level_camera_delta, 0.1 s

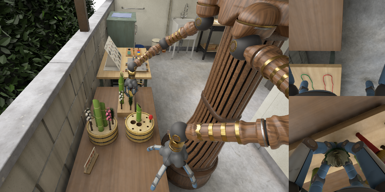R -86 910 1166, -5 99 -13, -88 -10 -45, 12, tips 0 -17 176, 12 -1 178, 0 14 176, -14 0 177. L 165 777 411, 0 100 0, 65 0 76, 195, tips 0 136 159, 138 0 162, 0 -138 162, -138 0 162. Base. Camera 1004, 3 62 79, 100 -5 0

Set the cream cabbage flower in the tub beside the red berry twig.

R500460500499501500488t500503499i488500493m500495497r510499495 L500500500t500500500i500500500m500500500r500500500 B500500500
